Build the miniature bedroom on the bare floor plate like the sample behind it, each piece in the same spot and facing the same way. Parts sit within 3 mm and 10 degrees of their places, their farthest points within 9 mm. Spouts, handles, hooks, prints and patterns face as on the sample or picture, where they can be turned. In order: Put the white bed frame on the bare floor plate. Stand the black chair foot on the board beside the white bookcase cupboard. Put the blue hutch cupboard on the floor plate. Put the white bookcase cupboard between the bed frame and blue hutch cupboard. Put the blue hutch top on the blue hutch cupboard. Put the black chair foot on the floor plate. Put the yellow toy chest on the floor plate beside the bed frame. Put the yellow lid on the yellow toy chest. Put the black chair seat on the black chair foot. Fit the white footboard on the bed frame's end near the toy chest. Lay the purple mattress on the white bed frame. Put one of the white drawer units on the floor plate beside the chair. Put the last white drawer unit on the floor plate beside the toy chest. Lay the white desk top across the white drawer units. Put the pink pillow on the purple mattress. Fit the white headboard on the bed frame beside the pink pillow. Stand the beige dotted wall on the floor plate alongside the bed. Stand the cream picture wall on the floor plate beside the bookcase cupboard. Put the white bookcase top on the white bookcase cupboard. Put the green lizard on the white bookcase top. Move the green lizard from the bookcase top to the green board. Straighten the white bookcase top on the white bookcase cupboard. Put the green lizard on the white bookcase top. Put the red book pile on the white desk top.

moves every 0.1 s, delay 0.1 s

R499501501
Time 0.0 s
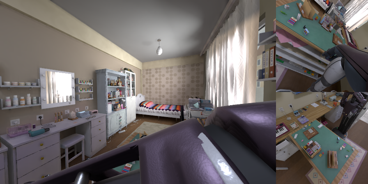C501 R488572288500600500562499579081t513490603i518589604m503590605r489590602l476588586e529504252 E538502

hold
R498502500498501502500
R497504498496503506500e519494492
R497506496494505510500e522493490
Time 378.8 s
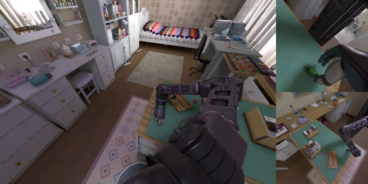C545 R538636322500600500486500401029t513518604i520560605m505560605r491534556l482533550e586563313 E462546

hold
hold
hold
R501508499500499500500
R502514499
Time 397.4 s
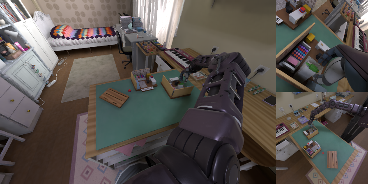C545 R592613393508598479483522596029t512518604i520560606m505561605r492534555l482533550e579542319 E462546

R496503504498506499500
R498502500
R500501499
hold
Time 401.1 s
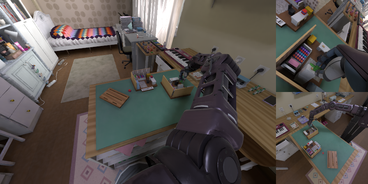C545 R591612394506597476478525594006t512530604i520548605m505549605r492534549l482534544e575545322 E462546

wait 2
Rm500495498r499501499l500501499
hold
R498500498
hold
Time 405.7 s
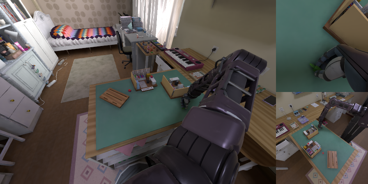C545 R590642351508588453486547587009t512528605i520549606m505549606r491535547l482536543e582538316 E462546

R498499505510500501500t500487499i500513500m500513500r500500503l500499503
R499496503509500501500t500490500m500511500r500499503l501498504
R499491500509500502500r500499506l501497504
R499486498509500502500t500499500m500502500l501499504
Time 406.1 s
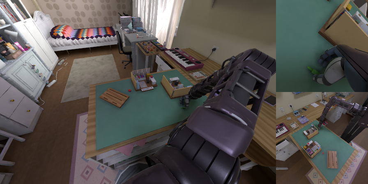C545 R590640353506594467485534593031t512517605i520560605m505561605r491534550l482534546e585537312 E462546

R499484498508500501500l500500503
R499489499505500501500r500500502
Rr500500502l500500501
R499500500
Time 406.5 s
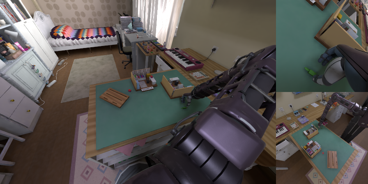C545 R590635353504597476484524596032t512517605i520562605m505562605r491534554l482533549e589532306 E462546

hold
R500501497l500500501
R502502485
R504504475
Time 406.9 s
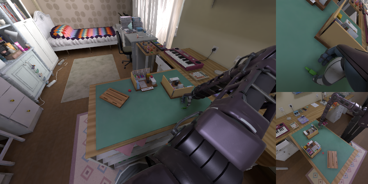C545 R590635352504597476484524596032t512517605i520562605m505562605r492534555l482533550e590532305 E462546

R503506480
R501508492
R499509499
R499507501500500499500
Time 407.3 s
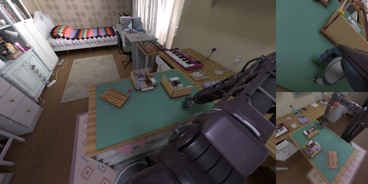C545 R591638346503597476484524596032t512517605i520562605m505562605r492534555l482533550e593532302 E462546

hold
hold
R499501501i499500500
R498502503
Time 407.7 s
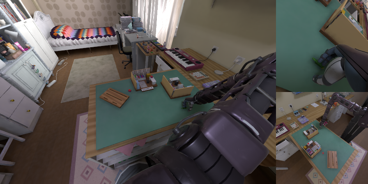C545 R591639346504597476484524596032t512517605i520562605m505562605r492534555l482533550e593533302 E462546

R498502504
R498501504
R498501504
R499501504i501502501
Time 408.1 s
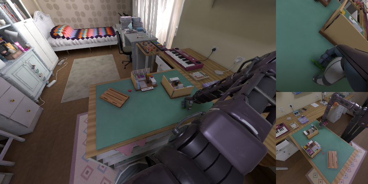C545 R591639348504597476485524596031t512517605i519561605m505561605r492534555l482533550e592534303 E462546

R499500504i501501500
R498499504m500502500
R498496504m500501500
R499493503
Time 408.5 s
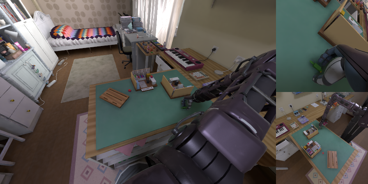C545 R591638349504597476484524596032t512517605i520562605m505562605r492534555l482533550e591534304 E462546

R499488501
R499486500
R499490501
hold
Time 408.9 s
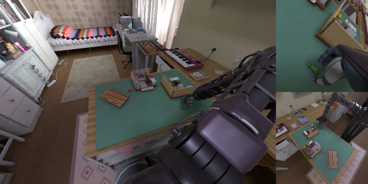C545 R591633350504597476485524596032t512517605i520562605m505562605r492534555l482533550e590530304 E462546

hold
hold
R499507492
R499513486
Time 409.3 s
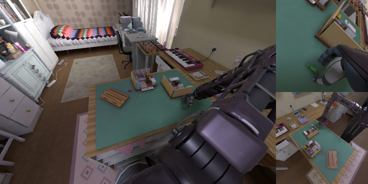C545 R591633350504597476484524596032t512517605i520562605m505562605r492534555l482533550e590529304 E462546

R500514488
R500512493
R500509497
R499506499
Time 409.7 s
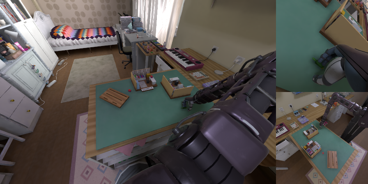C545 R591638346504597476484524596032t512517605i520562605m505562605r492534555l482533550e592533302 E462546

R499504500
hold
R499503501i499501501
R499503503
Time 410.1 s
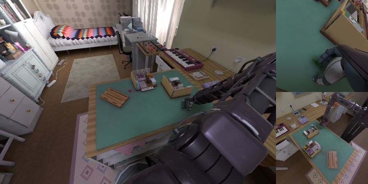C545 R591639346504597477485524596031t512517605i520561605m505561605r492534555l482533550e593534303 E462546

R499503504
R499503503
R498503503i501505501
R498503504m501502501
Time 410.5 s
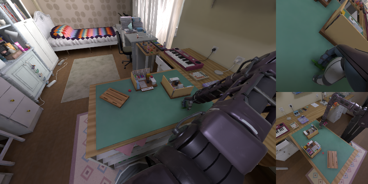C545 R591639348504597477484524596030t512517605i519558605m505561605r492534555l482533550e592534304 E462546

R499503504i501506501
R499502503
R499500503i500499500
R498499503i500498499
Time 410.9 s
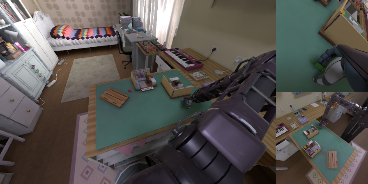C545 R591639350504597476484524596034t512517605i520564606m506563606r492534555l482533550e591534305 E462546

R498496503m499499500
R498492502
R499487501
R499485501
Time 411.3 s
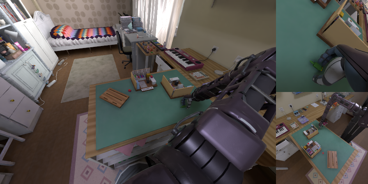C545 R590636350504597476485524596032t512517605i520562605m505562606r492534555l482533550e590532305 E462546

R499490501
R499497500
R499500500
hold
R499498500t500494500i500505500m500506499
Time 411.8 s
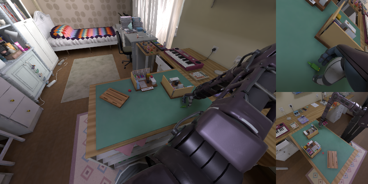C545 R590633351504597476484524596032t512517605i520562605m505562606r491534555l482533550e590529304 E462546

R499487501t500483500i500517500m500517499
R499475504
R499465511500499500500
R500461519e491478497
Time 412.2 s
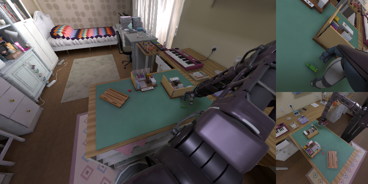C545 R590627352504597476484524596058t512504605i520575605m505575605r492534555l482533550e588525304 E462546

R500466532500498500500e491490504
R500475542499498500500e490503514
R500485549499498500500
R500493552500498500500
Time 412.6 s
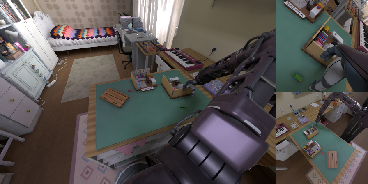C545 R591613365505597476482525595066t512500605i520579605m505579605r492534555l482533550e584520306 E462546

R500501546500498500500
R499505538500498500500
R500510528
R501518516
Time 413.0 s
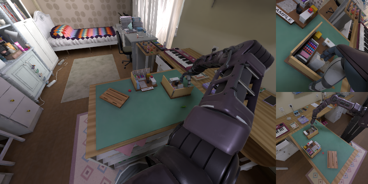C545 R591612384505596474479526594066t512500605i520579605m505579605r492534555l482533550e580534316 E462546

R500518507
R500510502
hold
hold
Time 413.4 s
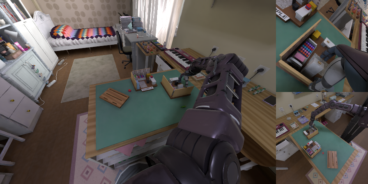C545 R592618389506596474479526594066t512500605i520579605m505579605r491534555l482533550e578544320 E462546

hold
hold
hold
R498501498
hold
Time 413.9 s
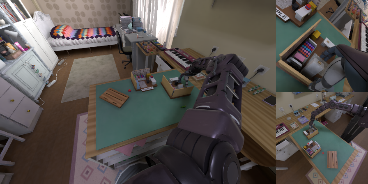C545 R592618389506597475479526594066t512500605i520579605m505579605r492534555l482533550e578544320 E462546

hold
hold
R500502500495500498500t500497500i500503500m500503500
R500505501492500496500
R498510500494499497500
